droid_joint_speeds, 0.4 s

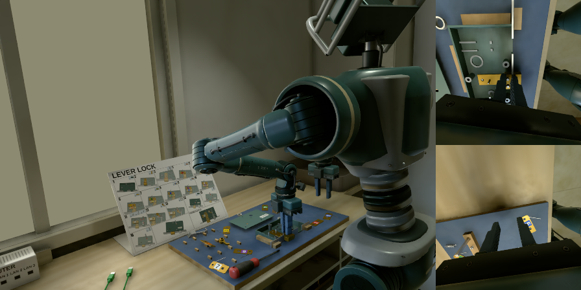R joints 60 67 -90 120 -115 72 -35, 338 -279 86, 0 0 -100, -100 -4 0, 35. L joints 71 14 -111 107 -117 72 -3, 299 4 47, 0 0 -100, -97 24 0, 10. Torso joints 487. Base. Camera -350 806 550, 76 -62 -19, -64 -77 -7

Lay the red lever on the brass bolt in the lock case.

[-0.01, -0.01, 0.00, 0.01, -0.01, 0.00, 0.02, 0.68, 0.10, 0.04, 0.07, 0.12, 0.09, 0.08, 0.01, 0.91, 0.000, 0.000, 0.000, 0.000]
